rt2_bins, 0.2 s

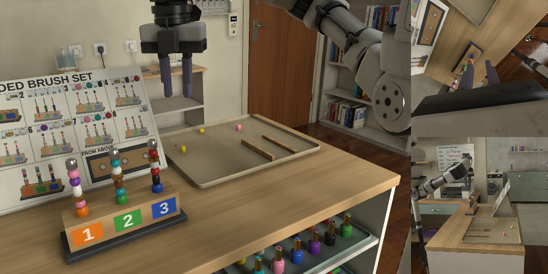R 534 273 269, 1 -1 -100, -64 -77 0, 27. Base. Camera -18 516 426, 81 -44 -39, -49 -87 -3

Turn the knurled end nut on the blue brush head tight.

0 127 119 132 128 128 128 192 128 128 128
